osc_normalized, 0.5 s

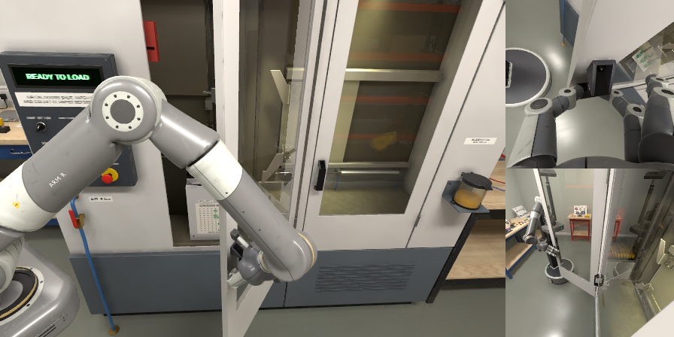R 482 -285 1064, 28 60 -75, 96 -12 26, 23, tips 0 -24 175, 30 104 173, 0 23 177, -30 99 175. Base. Camera -1 -603 1717, 74 45 -51, 54 -84 3

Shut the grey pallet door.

[-0.020, 0.737, 0.001, 0.004, 0.005, -0.322, 0.89, 0.000, 0.000, 0.000, 0.000, -0.043, 0.017, 0.000, 0.000, 0.000, 0.000, -0.007, 0.000, 0.000, 0.000, 0.000]
